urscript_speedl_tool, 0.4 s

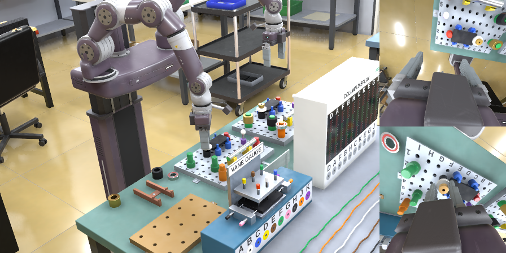R -22 818 1465, 0 100 0, 11 0 99, 33. L 282 676 1856, 0 100 0, -67 0 -74, 94. Base. Camera 892, -4 46 89, 100 10 0

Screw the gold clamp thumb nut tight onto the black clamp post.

speedl(in_tool([-0.002, 0.002, 0.000, 0.00, 0.00, -2.03]), a=5) # right
rq_move(166) # right
speedl(in_tool([0.000, 0.000, 0.000, 0.00, 0.00, 0.00]), a=5) # left
rq_move(0) # left
set_base([0.000, 0.000, 0.000])
